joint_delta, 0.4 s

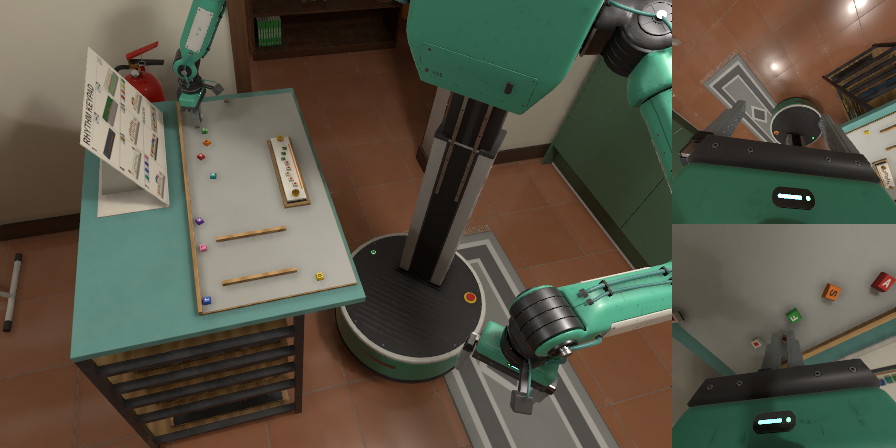R joints -31 82 -41 63 -41 25 9, 146 -814 40, 1 -1 -100, 92 38 0, 9. L joints 57 42 -62 93 66 -95 44, 630 246 303, 0 0 -100, 0 -100 0, 110. Torso joints 888. Base. Camera 1039 115 1063, -57 -26 -78, -48 87 6

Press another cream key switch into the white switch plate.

R512487499488484502505491 B500500500
